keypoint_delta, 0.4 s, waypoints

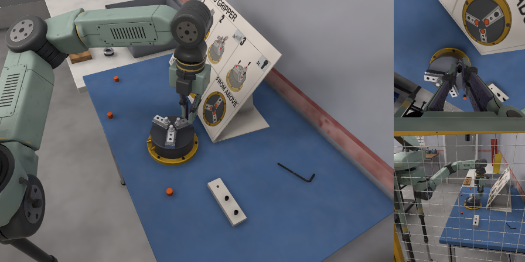R -2 498 499, -1 100 0, 93 1 -35, 9. Camera 601, 3 75 66, 100 -4 0

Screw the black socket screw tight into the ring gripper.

R504500494522500515479500488
